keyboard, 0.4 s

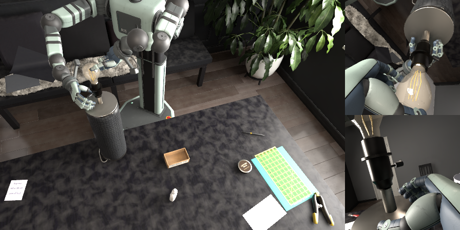R -270 767 625, 93 34 -16, -6 -28 -96, 57, tips 16 5 105, 18 74 106, 3 75 105, -9 76 102. L -237 602 625, -88 26 -40, 8 -74 -66, 39, tips 13 -3 104, 12 -72 105, 5 -37 57, -8 -34 51. Camera 1200, 5 81 59, 100 -7 0

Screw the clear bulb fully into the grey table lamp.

L> d2 s5 k1 e14 x15
